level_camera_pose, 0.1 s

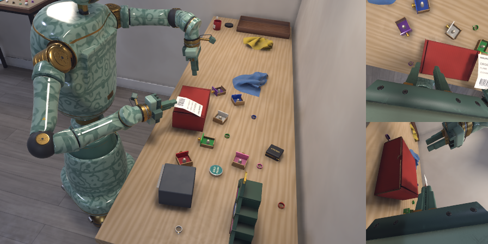R -8 707 965, 82 5 57, 7 -100 0, 0. L 85 674 1171, 17 99 -4, -22 -1 -98, 34. Base. Camera 854, 3 64 77, 100 -4 0
R498677491582505557507400500000 L521669543517599496478499402034 B500500500

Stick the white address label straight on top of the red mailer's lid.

R501677501582506557507400500000 L524669534517599496479499402034
